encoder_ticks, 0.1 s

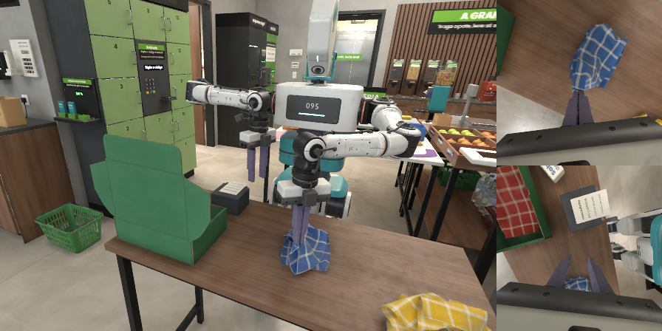R joints 102 37 -94 116 100 -89 11, 382 -121 179, -1 0 -100, -92 39 0, 43. L joints 84 13 -83 61 82 -92 85, 574 84 112, 0 -1 -100, -61 80 -1, 2. Torso joints 403. Base. Camera 1186 205 558, -85 -38 -36, -42 91 2
3208,2468,981,3366,3190,1036,2176,43,3007,2199,1109,2744,2984,998,3012,2,403,0,0,2048

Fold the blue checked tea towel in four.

3206,2456,978,3346,3188,1037,2207,43,3022,2227,1124,2787,2995,967,3071,2,403,0,0,2048
